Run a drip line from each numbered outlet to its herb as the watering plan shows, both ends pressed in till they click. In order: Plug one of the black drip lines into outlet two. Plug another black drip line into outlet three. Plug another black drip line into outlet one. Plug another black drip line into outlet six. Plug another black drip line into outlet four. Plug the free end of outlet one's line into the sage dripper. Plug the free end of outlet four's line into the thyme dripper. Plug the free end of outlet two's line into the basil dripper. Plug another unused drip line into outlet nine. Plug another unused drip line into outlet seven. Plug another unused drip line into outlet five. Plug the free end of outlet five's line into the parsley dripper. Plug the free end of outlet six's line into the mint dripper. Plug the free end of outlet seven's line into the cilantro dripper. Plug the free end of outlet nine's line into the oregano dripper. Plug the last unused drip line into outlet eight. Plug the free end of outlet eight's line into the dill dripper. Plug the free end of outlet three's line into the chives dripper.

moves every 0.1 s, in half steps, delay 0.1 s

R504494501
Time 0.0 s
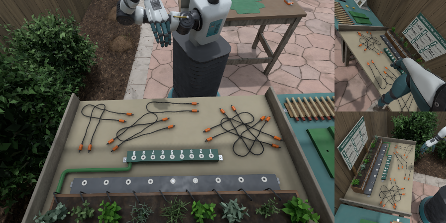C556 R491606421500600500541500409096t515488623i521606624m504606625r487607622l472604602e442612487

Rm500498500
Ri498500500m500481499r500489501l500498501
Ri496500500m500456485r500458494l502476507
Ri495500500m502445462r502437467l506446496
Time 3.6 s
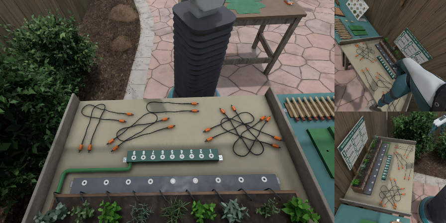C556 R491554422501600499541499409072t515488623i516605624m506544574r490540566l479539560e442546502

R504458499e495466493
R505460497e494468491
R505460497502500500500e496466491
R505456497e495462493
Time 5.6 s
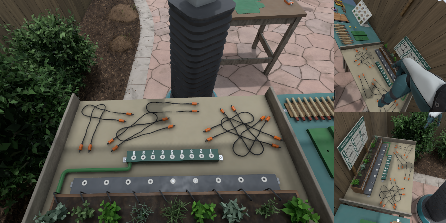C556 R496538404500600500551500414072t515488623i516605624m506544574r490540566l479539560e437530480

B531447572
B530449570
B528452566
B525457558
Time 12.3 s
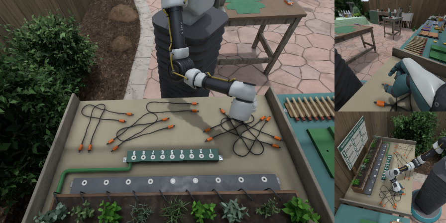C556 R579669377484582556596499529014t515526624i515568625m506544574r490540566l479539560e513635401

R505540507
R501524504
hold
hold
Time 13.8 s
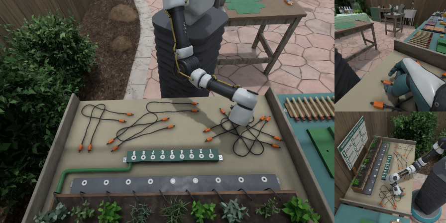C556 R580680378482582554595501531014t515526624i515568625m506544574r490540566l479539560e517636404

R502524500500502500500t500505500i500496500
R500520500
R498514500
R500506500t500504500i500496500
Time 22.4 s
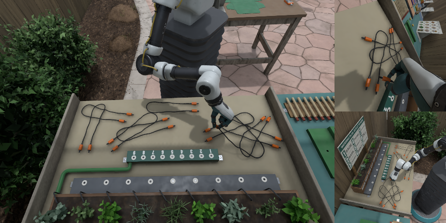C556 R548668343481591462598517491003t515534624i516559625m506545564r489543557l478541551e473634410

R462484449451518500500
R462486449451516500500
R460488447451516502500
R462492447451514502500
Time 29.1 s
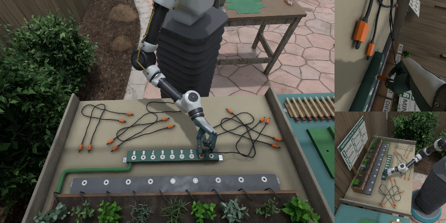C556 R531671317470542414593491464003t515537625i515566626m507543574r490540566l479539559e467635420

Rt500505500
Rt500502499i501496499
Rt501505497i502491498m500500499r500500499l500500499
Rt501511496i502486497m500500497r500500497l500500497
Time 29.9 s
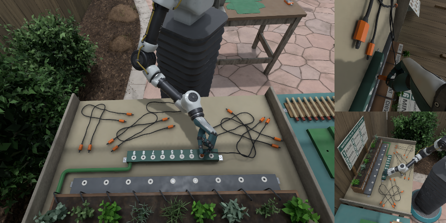C556 R530671317470542414593491464000t515542624i516558624m507543571r490540563l479539557e467635420

Rt501508497i501495498m500500497r500500497
R504498501m500500497r500500497l500500498
Rt501509497i501493498m500500497l500500498
R504500501t502511496i501492497m500500497r500501497
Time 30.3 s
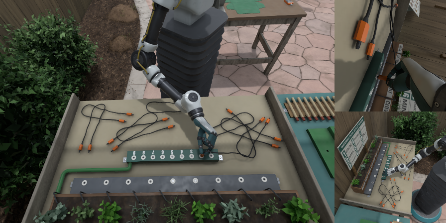C556 R530672317470542414593491464000t515542624i516559624m507544567r490540560l479540554e467635420

R500502502t502512496i501490497m500500497l500501499
R498506502m500501498l500501499
R495510503r500501499
R495512503m500501499l500501499
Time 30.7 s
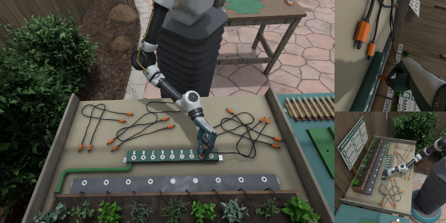C556 R530672317470542414593491464000t514542624i516559625m507544564r490541557l479541552e467635420

R495514503r499501499
R495516503r499501499
R493520503
R493522503
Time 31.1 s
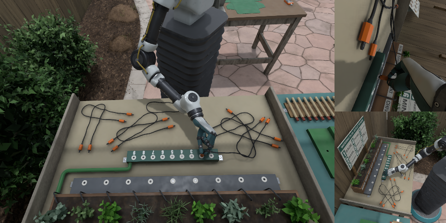C556 R530673317471541414593490464000t511544623i516560625m507545563r490542556l478542551e467634420

R491526502
R492528500
hold
hold
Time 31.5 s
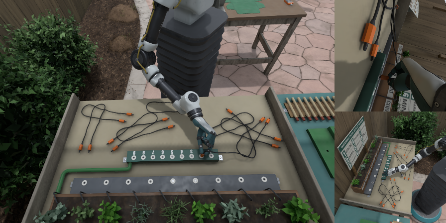C556 R530673318471540413593489465000t510545622i515562625m507545563r490543556l478542551e467634420

R489518502
R487512501
R485510501
R485510501
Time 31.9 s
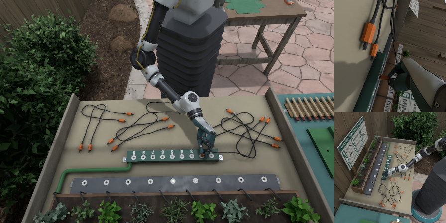C556 R530673318471541413593489465000t510546622i515563625m507545563r490543556l478542551e466634420

R487514501
R489520502
R492524500
R494522501
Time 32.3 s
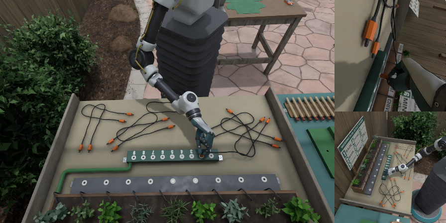C556 R528674318471541413593490464000t513545623i515563626m507545563r490543556l478542551e465633420

R494522501
R492522500
hold
hold
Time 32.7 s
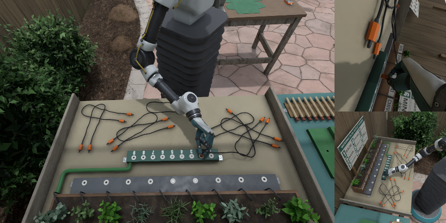C556 R529674318471540413593489465000t512546622i515563626m507545563r490543556l478542551e465634419

R496514499
R500506500t504501499i502490497m499500502r500500502l500499501
R502502500t504489501i501498499m499500504r500499504l500499503
R505498503t503481502i500504500m500498508r500499506l501497506
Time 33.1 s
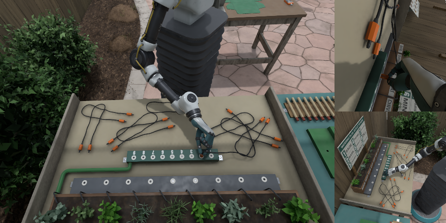C556 R529674318471541413593490464000t512545623i515563626m507545563r490543556l478541551e466634420

R508492518t503481502i500506500m500499509r500499504l501498507
R513484535502500500500i500505500
R517466553t500496500i500502500r500500502
R520450559500502500500m500500502
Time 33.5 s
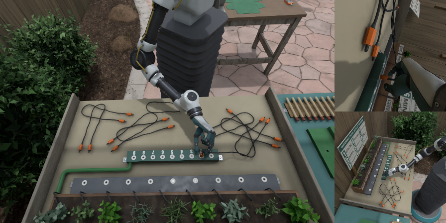C556 R530673320471542414593491464014t516526624i515568625m506543572r490541562l479539558e466635422

R513434554503508495500r500500502
R502430539509516488500i500499500m500500501r500500502
R485446523515528479500
R473470513520540472500r500499501
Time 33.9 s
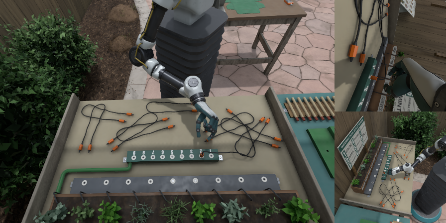C556 R532662331469546417590488459015t515526624i515569625m506543574r490541564l479539559e463635429

R466486507525546469500r500499501
R464492507526548467500
R462494506525548469500
R462496506525550470500
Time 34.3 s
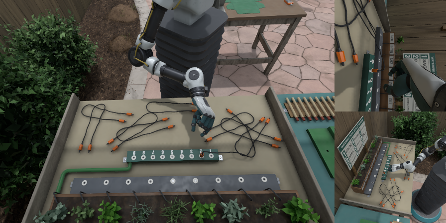C556 R525659334459566437571480433015t515526624i515568625m506543574r490540566l479539559e463634427

R464498505524552472500
R464502505524552474500
R464504505523552476500
R466506507523554476500
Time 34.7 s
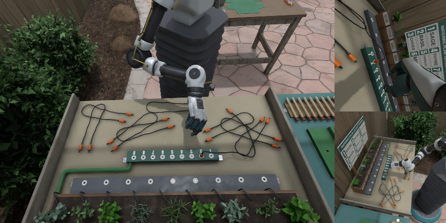C556 R517660336457583464540482410015t515526624i515568625m506543574r490540566l479539559e462632420

R468506507523554478500
R467506509523554480500
R469506510524556485500
R469508512523558487500
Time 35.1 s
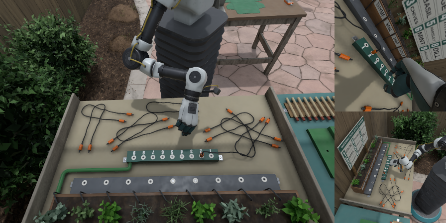C556 R510662338464593494503494400015t515526624i515568625m506543574r490540566l479539559e460626411

R473510513523556489500
R473510513521556488500
R475510513521558490500
R474508515520558492500
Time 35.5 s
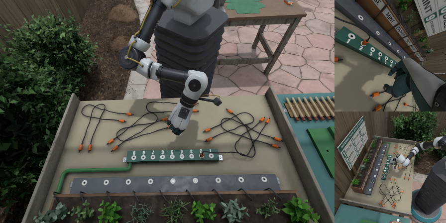C556 R504665342476595521464512407015t515526624i515568625m506543574r490540566l479539559e459619402

R476508517522558494500
R477508520521558496500
R479508520521558496500
R479508520521560498500
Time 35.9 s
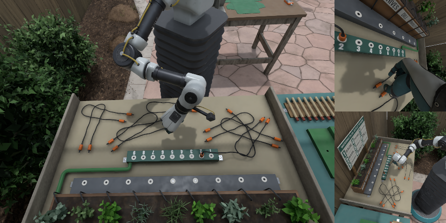C556 R499667346493591541432525431015t515526624i515568625m506543574r490540566l479539559e457611395

R479506522521558498500
R479506522521558498500
R480504524520560500500
R482504525520560500500
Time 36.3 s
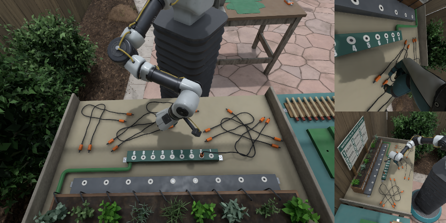C556 R495669350513584552411534468015t515526624i515568625m506543574r490540566l479539559e455602390

R482504525520558502500
R482504525520558502500
R484504527520558504500
R486502528520558504500
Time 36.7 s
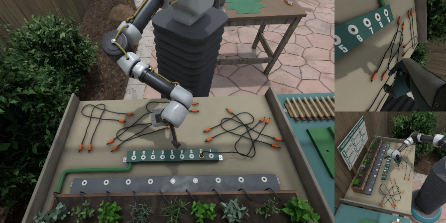C556 R492670355535577554407534511015t515526624i515568625m506543574r490540566l479539559e453594387

R486502526522558505500
R488502526522558505500
R488504526522558505500
R489504524521558507500
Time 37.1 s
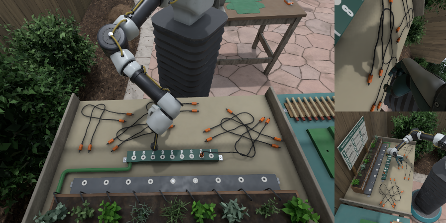C556 R490671359553571546419526552015t515526624i515568625m506543574r490540566l479539559e452587385

R491504523523556507500
R493504525523554507500
R493506525523552505500
R494506519520546504500
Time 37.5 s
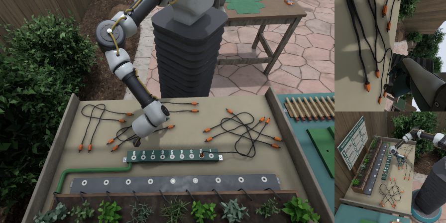C556 R489673363565568533445512583015t515526624i515568625m506543574r490540566l479539559e450584385

R497514514514532503500
R498522510510520502500
R501526506
R501522504
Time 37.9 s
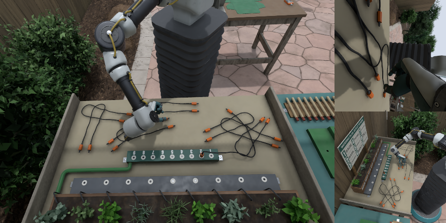C556 R488676365571567524467502594015t515526624i515568625m506543574r490540566l479539559e449587388

R503512503
hold
hold
hold
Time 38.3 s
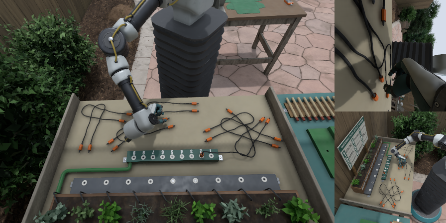C556 R488680366571567523468501595015t515526624i515568625m506543574r490540566l479539559e449593390

hold
hold
R500494502
hold
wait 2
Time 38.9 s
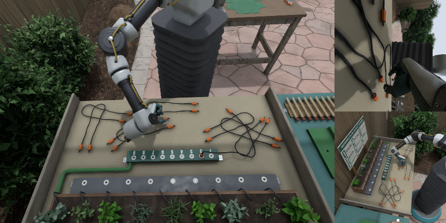C556 R487680366571567523468501595015t515526624i515568625m506543574r490540566l479539559e449593390

R502504502
R502514502
R503522503
R503524503t500505500i500495500
